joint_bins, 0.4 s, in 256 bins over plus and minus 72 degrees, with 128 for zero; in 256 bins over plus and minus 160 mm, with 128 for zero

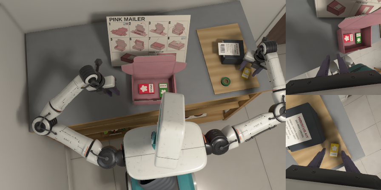R joints 126 76 -117 80 -83 100 -143, 425 -544 49, -1 0 -100, -56 -83 1, 66. L joints 103 58 -70 114 -60 100 -121, 362 191 142, -2 -30 -95, -9 -95 31, 30. Torso joints 204. Base. Camera -81 110 1373, 32 -5 -95, -14 -99 0

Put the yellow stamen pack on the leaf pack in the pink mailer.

124 129 127 130 127 123 128 52 128 128 128 128 128 128 128 59 128 128 128 128
